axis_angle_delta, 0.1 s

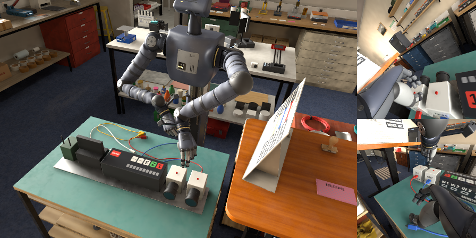R 327 84 101, -22 58 -78, 88 47 10, 29, tips 15 25 125, 24 69 125, 6 69 125, -10 40 66, -21 39 60. L 565 209 160, 27 21 -94, -74 -57 -34, 16, tips 15 -31 124, 24 -62 125, 6 -62 125, -10 -40 66, -21 -40 60. Base. Camera 1264 497 979, -72 -34 -60, -45 89 4

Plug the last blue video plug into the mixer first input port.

right position: -1.2 -0.7 -2.5; rotation: -0.38 -0.51 0.77 7.0; gripper: 2.9; thumb: 0.0 0.0 0.0; index: 0.0 0.1 0.0; ring: 0.0 0.0 0.0; little: 0.0 0.0 0.0
left position: 0.0 0.0 0.0; gripper: 1.6; thumb: 0.0 0.0 0.0; index: 0.0 0.0 0.0; middle: 0.0 0.0 0.0; ring: 0.0 0.0 -0.1; little: 0.0 0.0 0.0
base: 0.0 0.0 0.0
